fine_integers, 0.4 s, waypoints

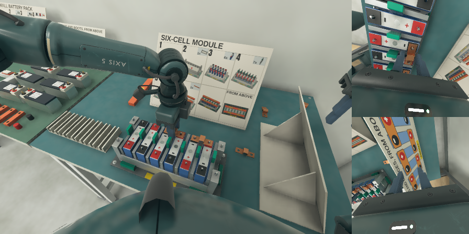R 304 -397 232, 0 0 -100, -53 -85 0, 38. L 405 -25 115, 0 -2 -100, 90 -43 0, 29. Base. Head -5 47. Camera 108 -7 491, 68 -6 -73, -8 -100 0
30364,-39714,23217,30176,-8724,-8,3772,40477,-2474,11456,26442,16743,-201,2938,0,0,0,-824,8236

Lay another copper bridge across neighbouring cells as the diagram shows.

32076,-36430,23210,27846,-14521,-13,3775,39979,653,15233,26438,16740,-201,2938,-5,3,0,-826,8235
